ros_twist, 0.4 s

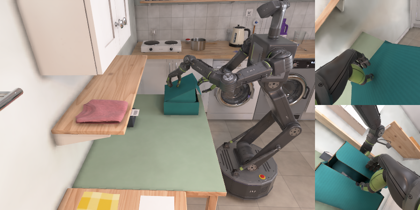R 442 28 964, 85 -2 -53, 53 0 85, 50, tips 15 14 124, 21 79 125, 4 79 125, -13 80 121, -27 82 109. L 632 24 984, 0 1 -100, -94 33 0, 26, tips 15 -26 125, 21 -68 125, 4 -67 125, -12 -68 121, -28 -70 109. Base. Camera 668 1381 1625, 6 -86 -51, -100 -5 -3

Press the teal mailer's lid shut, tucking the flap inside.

right_twist: {linear: {x: 0.014, y: -0.001, z: -0.025}, angular: {x: 0.00, y: -0.08, z: 0.00}}
right_gripper: {position: 0.050}
right_thumb: {thumb_x: 0.000, thumb_y: 0.000, thumb_z: 0.000}
right_index: {index_x: 0.000, index_y: 0.000, index_z: 0.000}
right_middle: {middle_x: 0.001, middle_y: 0.002, middle_z: 0.000}
right_ring: {ring_x: 0.000, ring_y: 0.000, ring_z: 0.000}
right_little: {little_x: 0.000, little_y: 0.000, little_z: 0.000}
left_twist: {linear: {x: -0.002, y: 0.000, z: -0.007}, angular: {x: 0.00, y: 0.00, z: 0.00}}
left_gripper: {position: 0.028}
left_thumb: {thumb_x: 0.000, thumb_y: 0.000, thumb_z: 0.000}
left_index: {index_x: 0.000, index_y: 0.000, index_z: 0.000}
left_middle: {middle_x: 0.000, middle_y: 0.000, middle_z: 0.000}
left_ring: {ring_x: 0.000, ring_y: 0.000, ring_z: 0.000}
left_little: {little_x: 0.000, little_y: 0.000, little_z: 0.000}
cmd_vel: {linear: {x: 0.000, y: 0.000}, angular: {z: 0.000}}
